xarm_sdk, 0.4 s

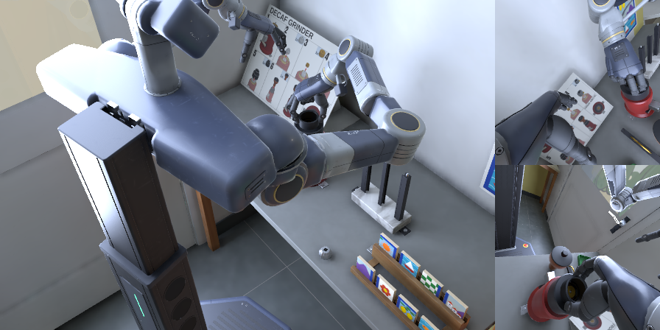R 477 -1 983, 0 -1 -100, -51 86 -1, 48, tips 16 15 125, 24 77 125, 5 79 125, -10 42 56, -22 42 51. L 516 188 1094, 0 0 -100, -83 56 0, 96, tips 15 12 123, 21 -106 124, 4 -106 125, -13 -107 122, -28 -104 102. Base. Camera -432 -672 1981, 48 50 -72, 65 -75 -8
right.set_servo_cartesian([477.3, -0.7, 982.7, -179.5, 0.0, -149.1])
right.set_gripper_position(421)
right.move_thumb(16.2, 15.4, 124.6)
right.move_index(24.4, 77.4, 125.4)
right.move_middle(5.5, 78.6, 125.4)
right.move_ring(-10.5, 42.5, 56.0)
right.move_little(-22.0, 42.0, 51.2)
left.set_servo_cartesian([515.5, 188.1, 1094.1, -179.9, 0.0, -124.1])
left.set_gripper_position(850)
left.move_thumb(15.0, 12.0, 123.1)
left.move_index(21.1, -105.7, 124.2)
left.move_middle(4.0, -106.2, 125.3)
left.move_ring(-12.5, -106.9, 121.5)
left.move_little(-28.1, -104.4, 102.2)
base.move(0.0, 0.0, 0.0)

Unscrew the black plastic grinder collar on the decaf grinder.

right.set_servo_cartesian([478.5, 0.9, 981.0, -179.8, -0.3, -109.0])
right.set_gripper_position(299)
right.move_thumb(15.7, 23.8, 123.1)
right.move_index(23.5, 72.8, 124.9)
right.move_middle(5.5, 74.0, 124.9)
right.move_ring(-10.7, 42.7, 55.6)
right.move_little(-21.3, 41.1, 52.0)
left.set_servo_cartesian([516.1, 189.0, 1093.8, -179.9, -0.1, -124.0])
base.move(0.1, 0.1, 0.0)
